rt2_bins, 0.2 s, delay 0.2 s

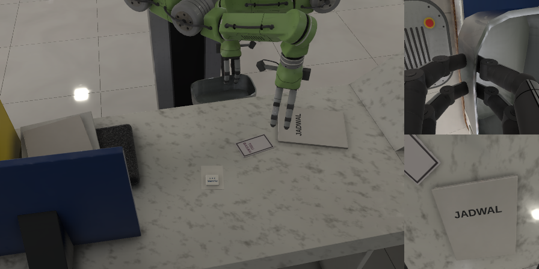R 447 198 858, 1 2 -100, -89 45 1, 126, tips 18 -93 133, 18 93 134, -18 93 134, -18 -93 134. L 163 116 728, 36 -2 -93, 93 -7 36, 0, tips 18 3 145, 18 -12 145, -18 -9 145, -18 4 145. Camera 1248 -201 1663, -67 13 -73, 19 98 0

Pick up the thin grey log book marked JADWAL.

0 129 134 127 127 129 132 0 128 128 128 128 128 128 128 128 128 128 128 128 128 128 128 128 128 128 255 128 128 128 128 128 128 128 128 128 128 128 128
